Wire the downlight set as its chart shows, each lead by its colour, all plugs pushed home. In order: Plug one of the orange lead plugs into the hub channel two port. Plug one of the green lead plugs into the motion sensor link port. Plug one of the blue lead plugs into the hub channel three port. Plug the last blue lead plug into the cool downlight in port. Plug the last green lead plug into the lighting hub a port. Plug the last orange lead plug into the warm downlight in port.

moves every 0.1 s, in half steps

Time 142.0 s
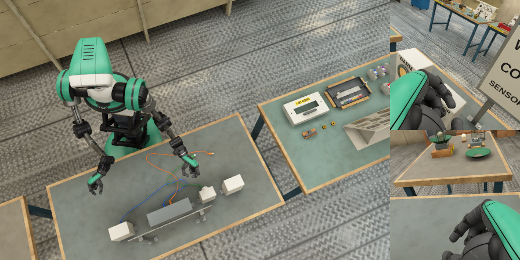C568 R354945327513570430402496479006t515532625i516562625m506544574r490540566l479539559e318940425 L492924347488558419401500514006t518468606i518438608m506457574r490460566l478461560e444955445

B482524522
B486518517
B491512512
B495507506
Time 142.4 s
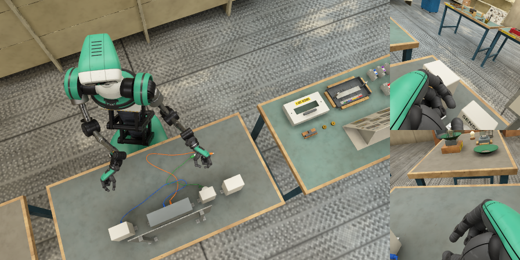C568 R371945332516570431404496474006t515532625i516562625m506544574r490540566l479539559e330940428 L508924359493557418400500509006t518468606i518438608m506457574r490460566l478461560e455955454

B498504504
B497507506
B495514511
B493522515
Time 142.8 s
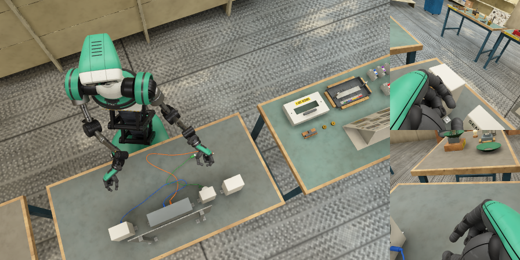C568 R375945332518570431404497472006t515532625i516562625m506544574r490540566l479539559e334940429 L511923362495558419400501507006t518468606i518438608m506457574r490460566l478461560e459955457

B490528521
B488533525
B486537529
B485541531
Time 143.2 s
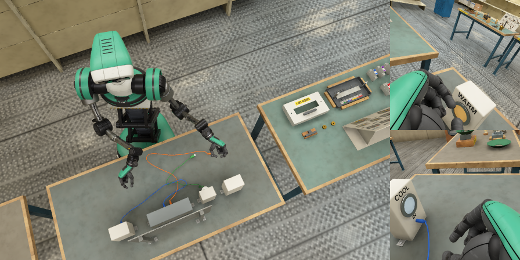C568 R400945337523570433406497465006t515532625i516562625m506544574r490540566l479539559e351940430 L534924376500558418400500500006t518468606i518438608m506457574r490460566l478461560e473955467

B484543533
B484544533
B484543534
B484542533
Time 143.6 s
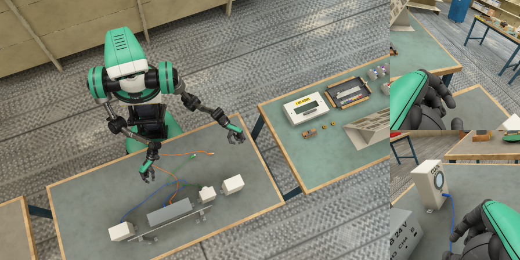C568 R432945346529570435410496456006t515532625i516562625m506544574r490540566l479539559e375940434 L562924398508558419400500491006t518468606i518438608m506457574r490460566l478461560e493955482

B485539530
B487536527
B489531523
B491525519
